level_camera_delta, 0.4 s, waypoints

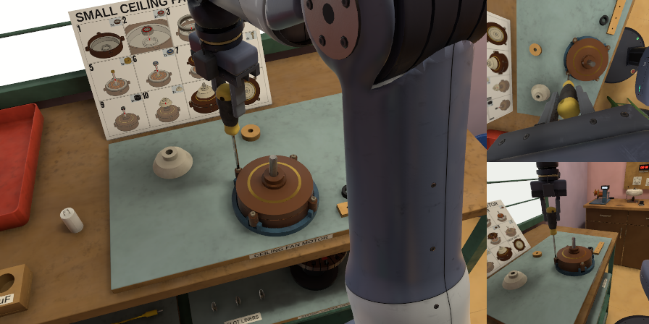R -58 439 542, 0 100 1, 67 0 -74, 33. Base. Camera 674, -6 73 68, 100 8 0

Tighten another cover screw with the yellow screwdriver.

R500502498500609501491
